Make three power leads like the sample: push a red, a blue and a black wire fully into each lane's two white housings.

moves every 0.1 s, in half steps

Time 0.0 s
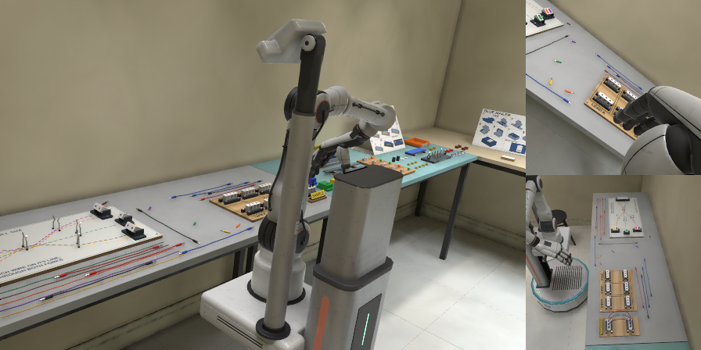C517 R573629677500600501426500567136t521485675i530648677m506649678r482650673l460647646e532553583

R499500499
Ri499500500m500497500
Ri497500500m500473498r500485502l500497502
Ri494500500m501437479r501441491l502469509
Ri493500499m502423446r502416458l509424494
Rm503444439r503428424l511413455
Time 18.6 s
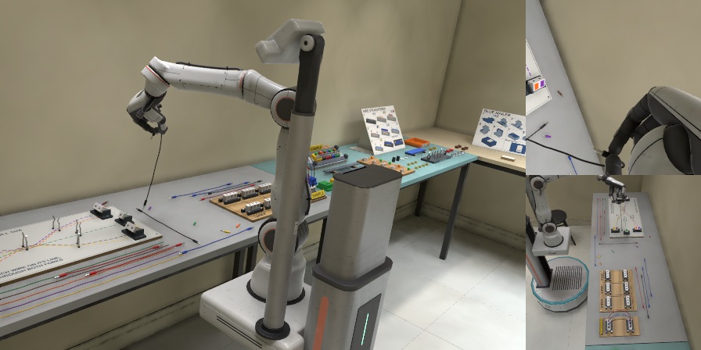C517 R422601673535578552416501555000t524555655i526576657m509564589r486561579l469559572e524553580

R523502607517496491500
R523502605517496491500
R523500605518496493500
R523500607517494494500
R524502606516494493500
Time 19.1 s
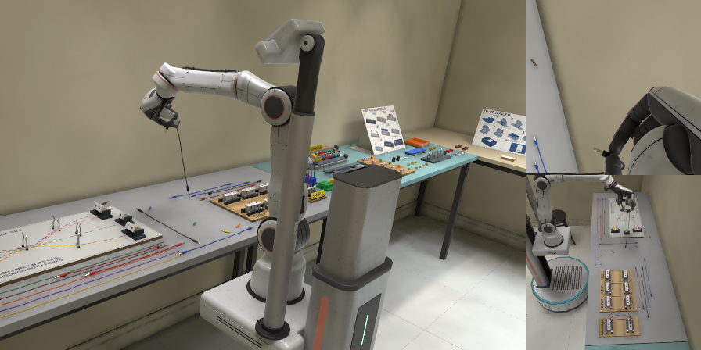C517 R429601702539568563414501552000t524555655i526576657m509564589r486561579l469559572e518553586

R524504606517496491500
R523502607518496493500
R523502605518494493500
R523502605518494493500
R523502605516496493500
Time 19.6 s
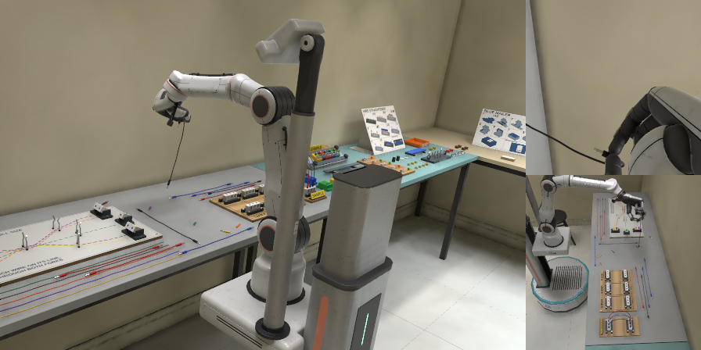C517 R435602731541555573413501549000t524555655i526576657m509564589r486561579l469559572e511556595

R521502600516496493500
R521500595514496494500
R519500578511496497500
R516498564
R511498554
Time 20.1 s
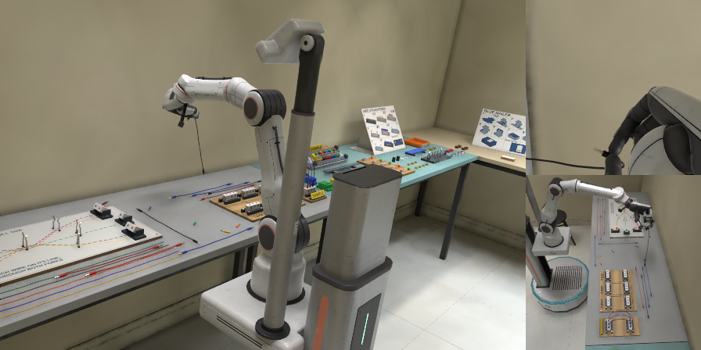C517 R440601753542548577412501548000t524555655i526576657m509564589r486561579l469559572e506560607

R509498548503498500500
R509500534
R507498521
R504496510
Rt503509495i502492495
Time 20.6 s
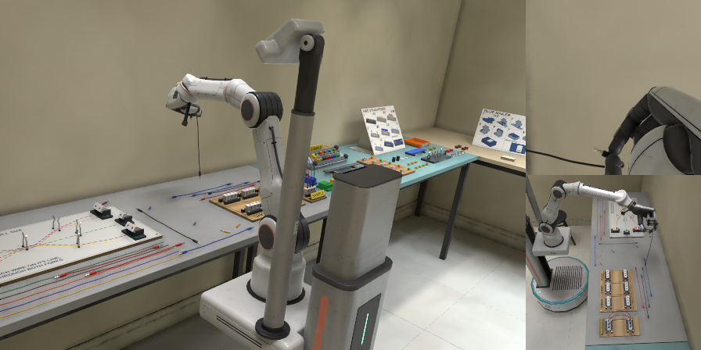C517 R442601760542547578412500547000t524555655i526576657m509564589r486561579l469559572e504563612

R500498497t503506497i501495497
hold
hold
hold
hold
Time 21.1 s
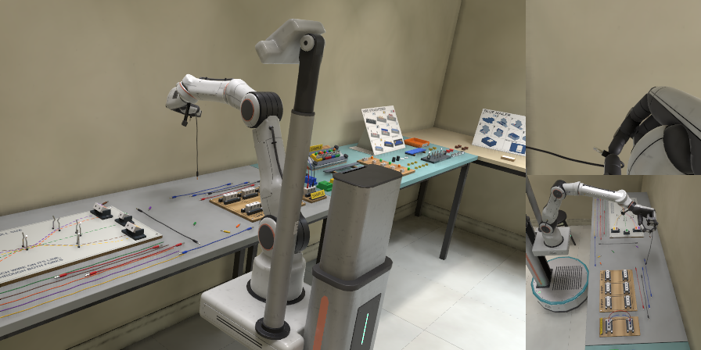C517 R441601760542547578412500547000t525555655i526576657m509564589r486561579l469559572e504563612

R501498496
hold
hold
hold
hold
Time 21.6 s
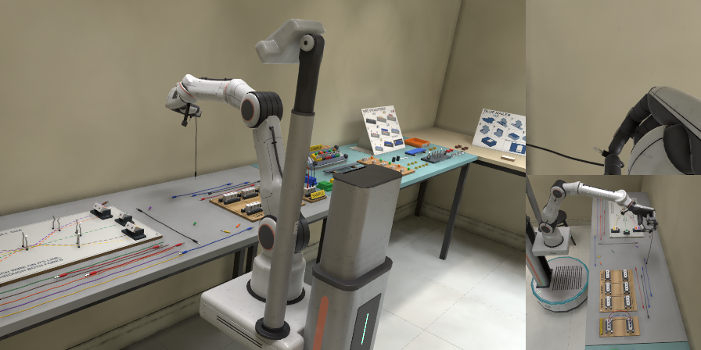C517 R441601760542547578412500547000t525555655i526576657m509564589r486561579l469559572e504563612

B500497500
B502490500
B504478500
B505466500
B506456500
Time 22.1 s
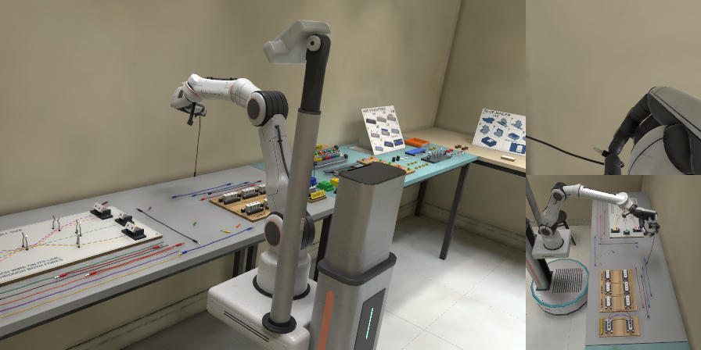C517 R447602769542547578412500547000t525555655i526576657m509564589r486561579l469559572e509563619

B508449500
B509442500
B509438499
B510435499
B510436500
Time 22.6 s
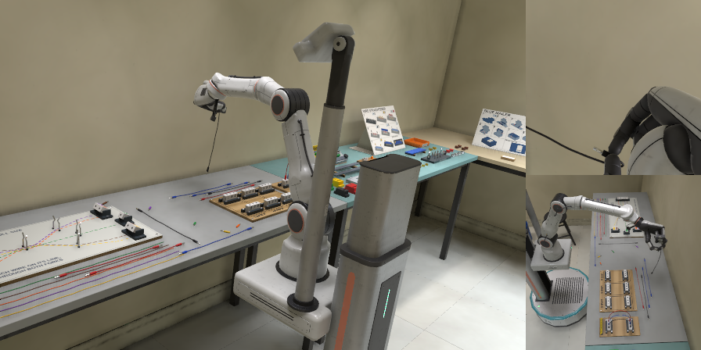C517 R466601797542547578412500547000t525555655i526576657m509564589r486561579l469559572e527563646

B510437500
B509442499
B508449499
B506456500
B505466500
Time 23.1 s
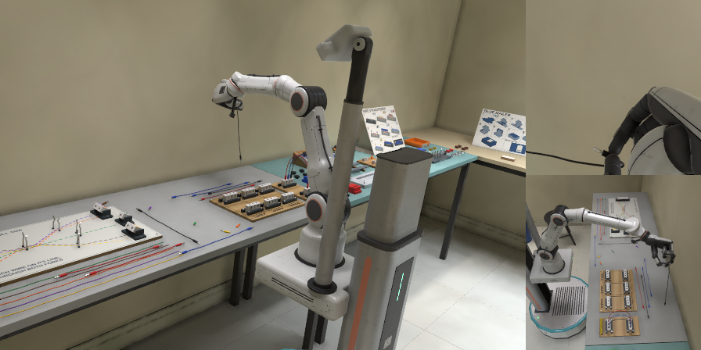C517 R482602821542547578412500547000t525555655i526576657m509564589r486561579l469559572e544563671

B503476500
B502488500
hold
hold
hold
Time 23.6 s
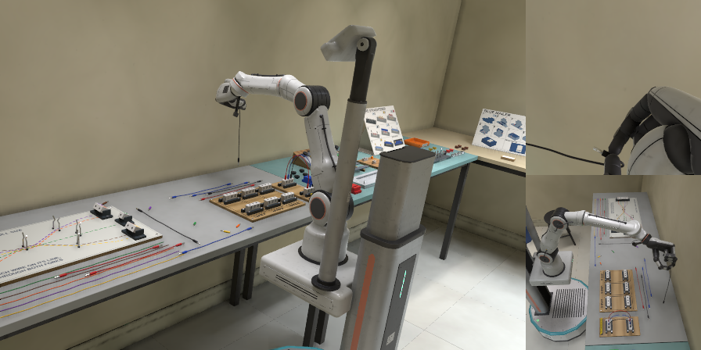C517 R485601824542547578412500547000t525555655i526576657m509564589r486561579l469559572e548563676

hold
hold
hold
hold
R499506496
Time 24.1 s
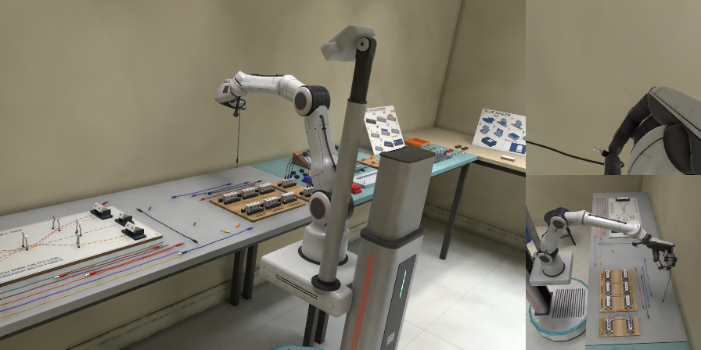C517 R485602824542547578412500547000t525555655i526576657m509564589r486561579l469559572e547563676

R496518493
R494542492
R500564492
R504582493i501494497
R507588493t502507496
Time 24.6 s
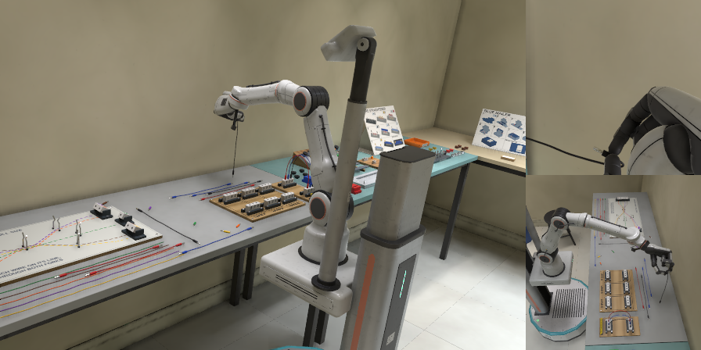C517 R484617823542547578412500547000t525555655i526576657m509564589r486561579l469559572e547563677

R508590494t502509496i502492496
R510588493t502510495i502491495
R523582486500504500500t502511494i502490494
R538568479501510499500t502512493i501489493
R557550469503518497500t503513493i502488493
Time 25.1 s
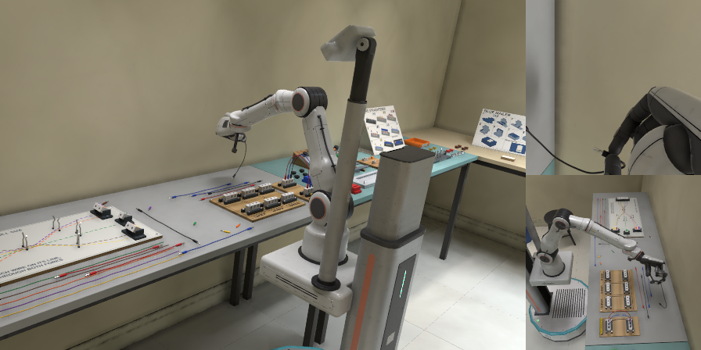C517 R491639819546546576414500552000t524555655i526576657m509564588r486561579l469559572e546564678

R572542459504524496500t503513493
R579536455506526494500
R581536453506526494500
R583536453506528494500
R582536455504528493500
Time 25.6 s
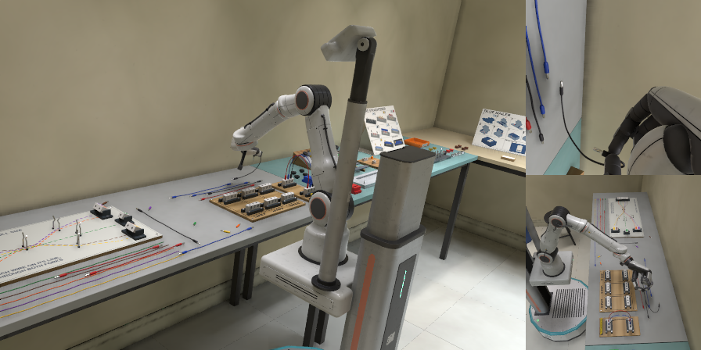C517 R512649807564540566428500570000t525555655i526576657m509564588r486561579l469559572e548562674

R579538457504528493500
R573538460503526494500
R557542466501520496500
R540548474501514496500
R524552482
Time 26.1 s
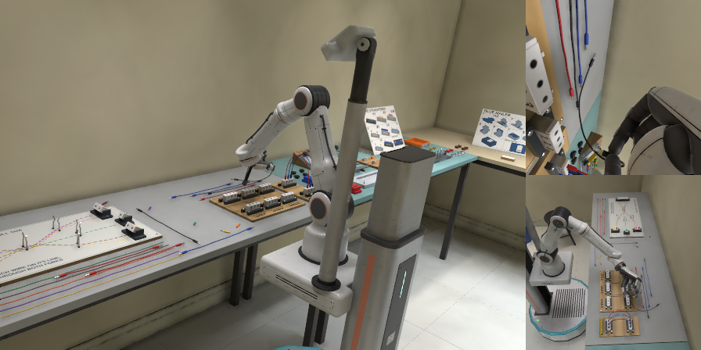C517 R528661798575536556440500580000t525555655i526576657m509564588r486561579l469559572e547562675

R514550486
R510536490
R506524494500502500500
R504510496
Rt502509495i501492495
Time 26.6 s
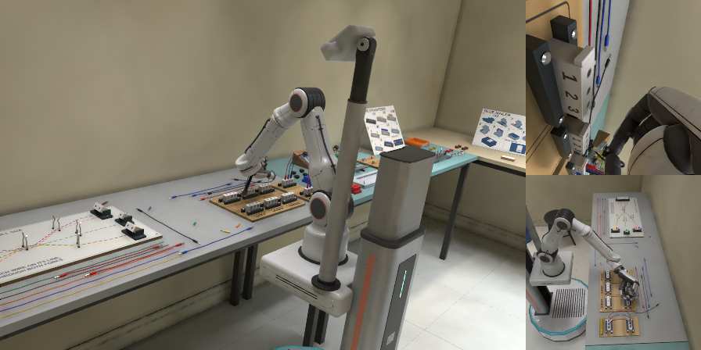C517 R529668796576536555441500581000t525555655i526576657m509564588r486561579l469559572e544565679

Rt502506497i501495498
hold
hold
Ri501495497
hold
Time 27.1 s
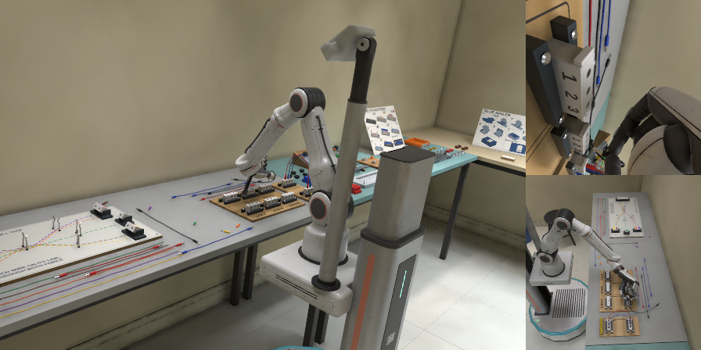C517 R529668796576536555442500581000t525555655i527576657m509564588r486561579l469559572e544565679

hold
hold
hold
hold
hold
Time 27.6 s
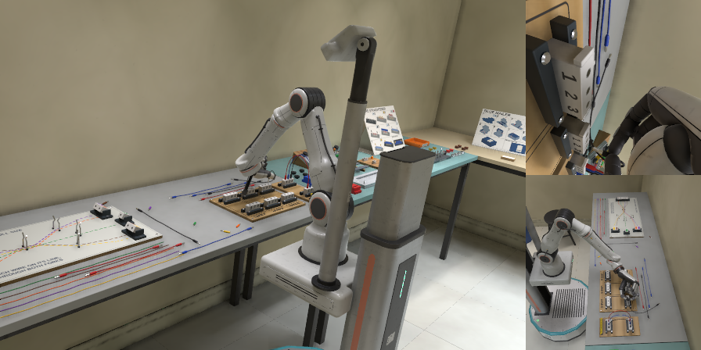C517 R529668796576536555442500581000t525555655i527576657m509564588r486561579l469559572e544565679

hold
hold
hold
hold
hold
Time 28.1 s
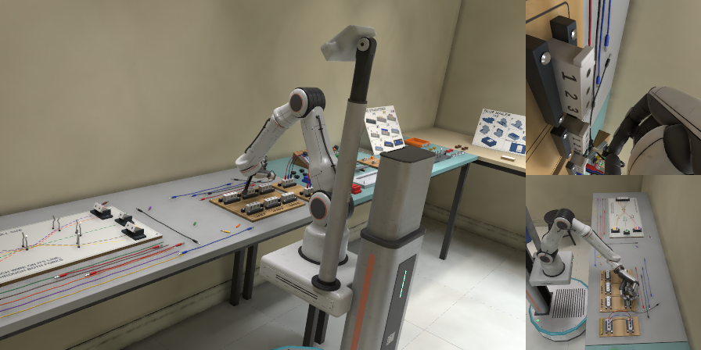C517 R529668796576536555442500581000t525555655i527576657m509564588r486561579l469559572e544565679

hold
hold
hold
hold
hold
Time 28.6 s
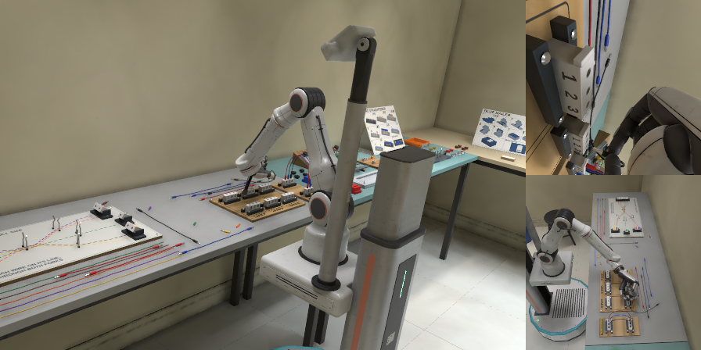C517 R529668796576536555442500581000t525555655i527576657m509564588r486561579l469559572e544565679

hold
hold
hold
R504502504
R507504507
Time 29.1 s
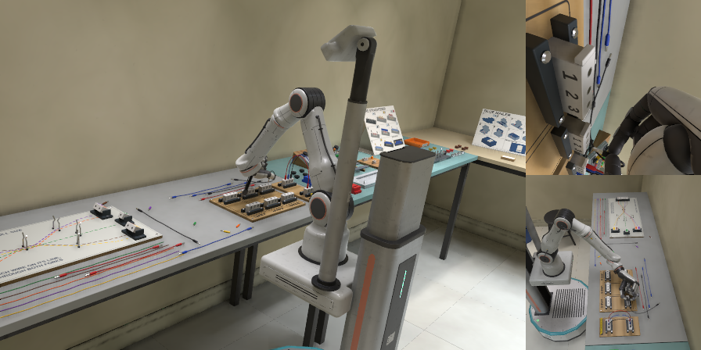C517 R530669797576536554442500581000t525555655i527576657m509564588r486561579l469559572e544565679

R506506506
R501506501
R500506497
R500506497
R501506499
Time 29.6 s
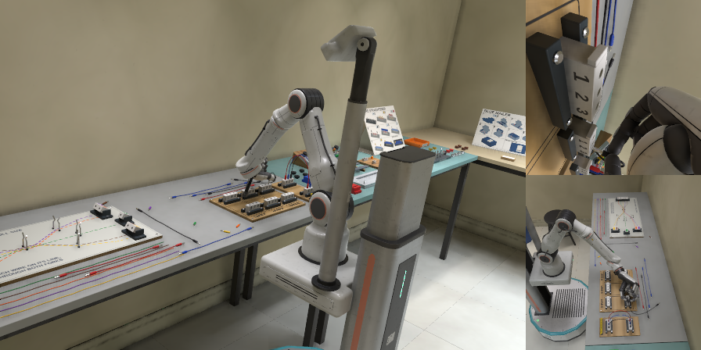C517 R530671797576536555442500581000t525555655i527576657m509564588r486561579l469559572e543566681

R501506499
hold
R501500499
hold
hold
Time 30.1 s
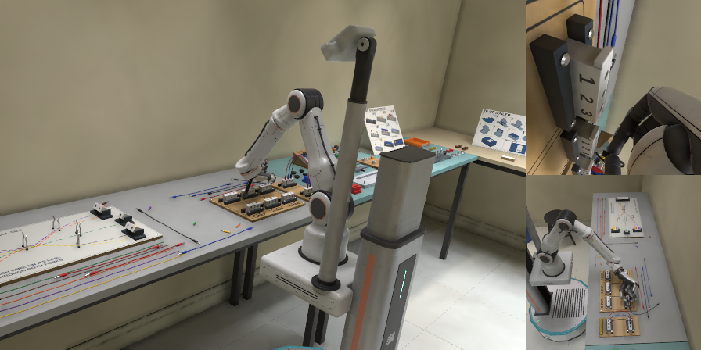C517 R530672797576536555442500581000t525555655i527576657m509564588r486561579l469559572e543566681

R500502497t502509495i501492496m500499501
R497506494t502511494i501490495
R499510493
R500512494t503514492i502488493
R503512497t504516491i503485491m500501500
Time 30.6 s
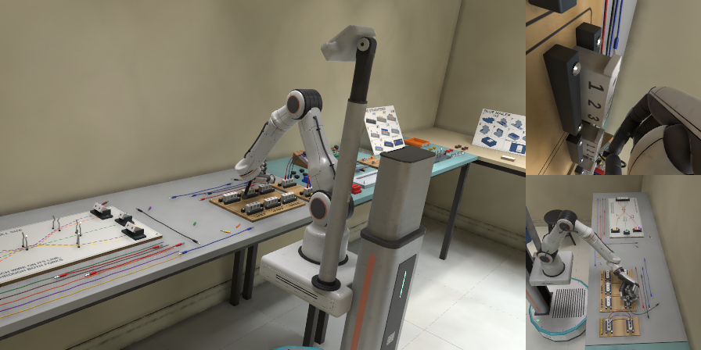C517 R529674796576536555442500581000t524555655i526576657m509563589r486561579l469559572e542567682

R503508497t504518490i504483490
Rt505521488i504481488
R503510494t505522487i504478486
R503512497t506523486i505478485
R504516496
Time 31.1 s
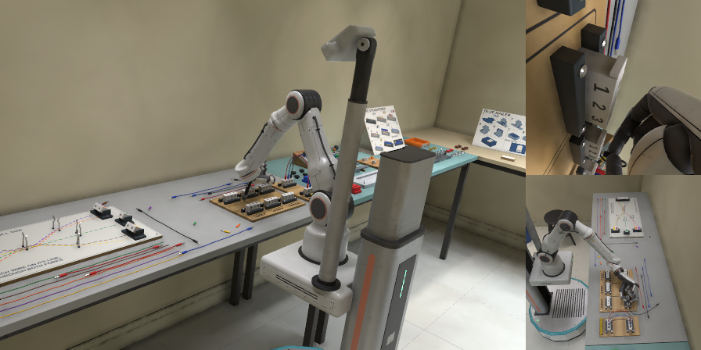C517 R529674796576536555441499581000t523556654i526576657m509564589r486561579l469559572e542568682

R504518496
R504520496
R504518496t505523486i505477484
hold
hold
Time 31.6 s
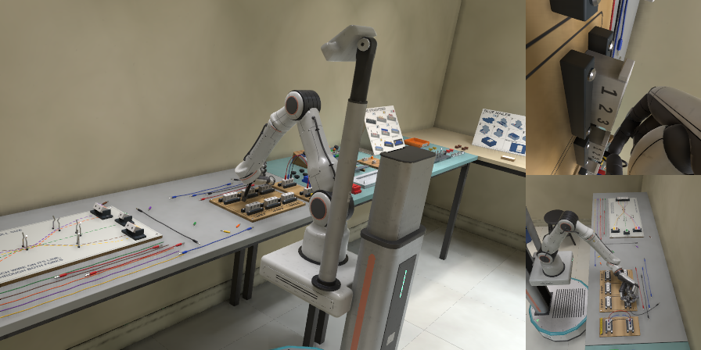C517 R529676796575536555442499581000t523556654i526577657m509564589r486561579l469559572e541568683

hold
R503508497
R503502497
R501498499
R501494499
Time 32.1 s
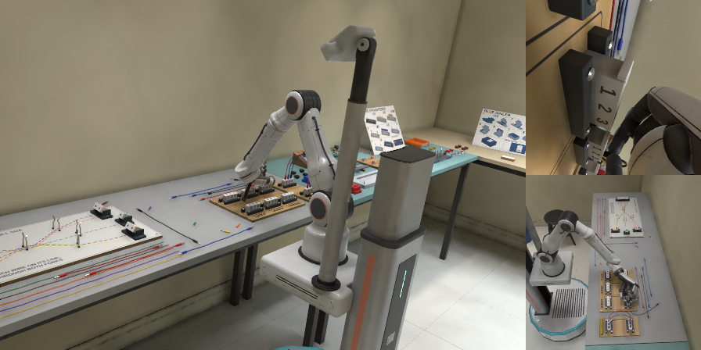C517 R529675796576536555442500581000t523556654i526576657m509564589r486561579l469559572e541568683

hold
R501494499
hold
hold
R501498499
hold
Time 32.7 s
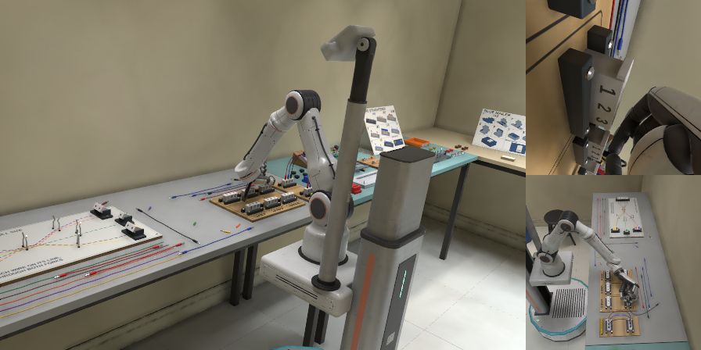C517 R529675796576535555442500581000t524556654i526576657m509564589r486561579l469559572e541568683

hold
hold
R501498499500500500500
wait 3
Rt502516491i503483490
R501496499t501505498i501495498
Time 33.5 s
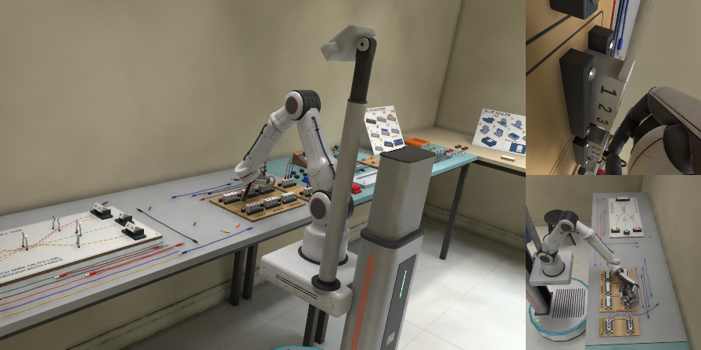C517 R529675796576535555442500581000t524556654i527576657m509564589r486561579l469559572e541568683

R500496497t500499500i500501500l500500501
R500496497t499498500r501500500l499500500
Ri499502500
Rt500497500i500503500
Rt500494500i499508500m500499503r499499502l501500502
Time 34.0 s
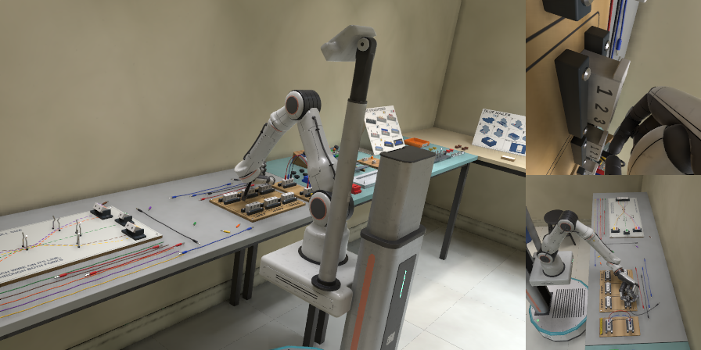C517 R529675796576535555442500581000t524553655i526579657m509564589r487561579l468559572e541568682

Rt501493500i499509499m500499508l502496504
Ri499506499m499499508r499497509l501498504
Rt500498500m499500509r500498505l501498507
Rm500499508r500496506
Rm500498506r500498505l501500503
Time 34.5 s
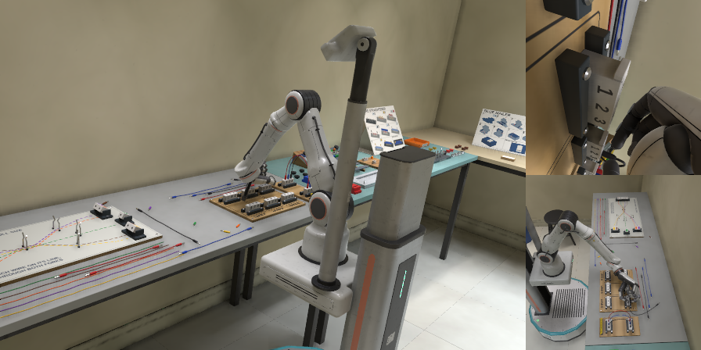C517 R529675796576536555442500581007t524547655i525587657m509563601r486558587l469556580e541568682

Rm500499504l501500502
R499498496r500500503l501500502
R493494493r500501502l500500502
R487488487r500501502l500500502
R482480484r500501502
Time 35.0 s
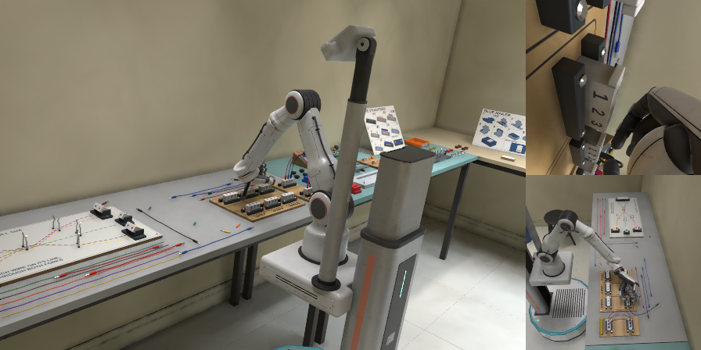C517 R528674795576535555441500581006t524547655i525587657m509561605r486557593l469556583e541567681

R476468482499500501500
R472460483497502503500l501499501
R472466494494506508500
R475478509490510516500
R479492524486514523500
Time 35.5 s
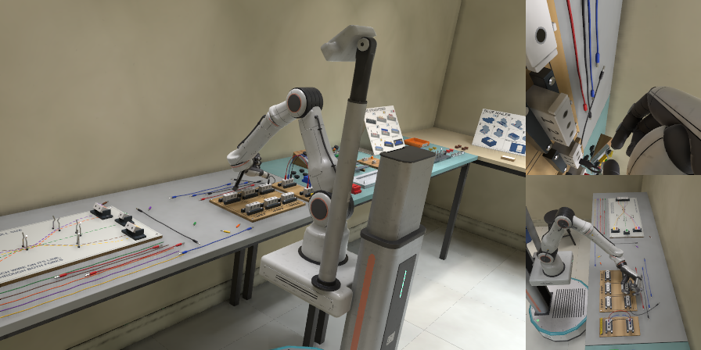C517 R520667793575542550445500583006t524547655i525587657m509561605r486557594l470555585e542565677

R480502534483516528500
R482506538483516531500
R482504538485516533500
R483502537485516533500
R483500537487514533500
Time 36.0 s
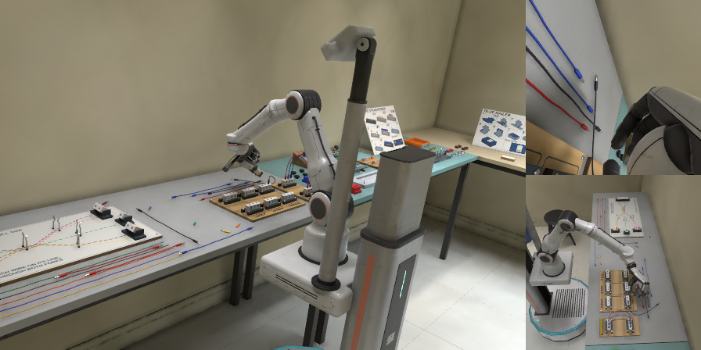C517 R514670802567568530458500591006t524547655i525587657m509561605r486557594l470555585e541568683

R483498540489516534500
R485500538490516533500
R485500538492516534500
R485502538492516534500
R485502538492516534500
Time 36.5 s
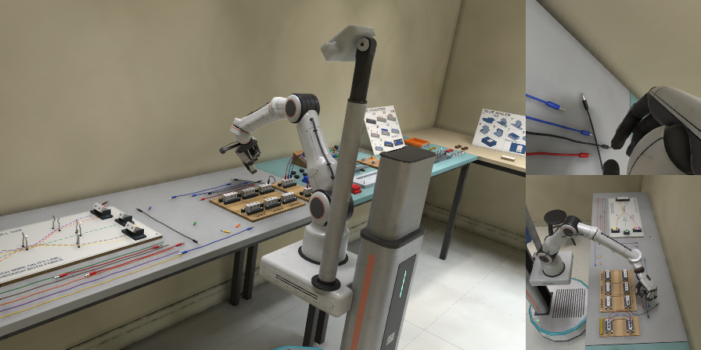C517 R508671811546588513473499596006t524547655i525587657m509561605r486557594l470555585e542573691

R486502537492516534500
R486502537493516535500
R487504535494516534500
R489506534497516534500
R487508533497516534500
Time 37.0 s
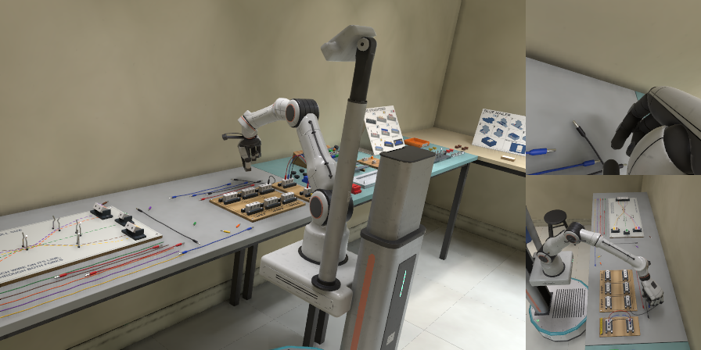C517 R503674821518598502488500599006t524547655i525587657m509561605r486557594l470555585e544578699

R492516528499516535500
R493524524499516535500
R496530521500516534500
R494530517501514530500
R497526511501510521500
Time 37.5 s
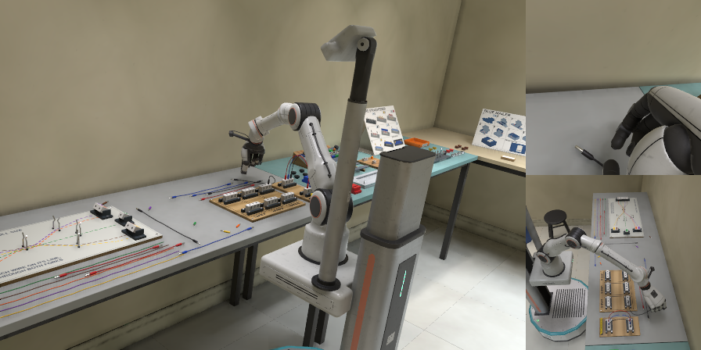C517 R499680828487599500502500600006t524547655i525587657m509561605r486557594l470555585e547582704

R497516506501506510500
hold
R501500499
R503496497501500501500
R501498499
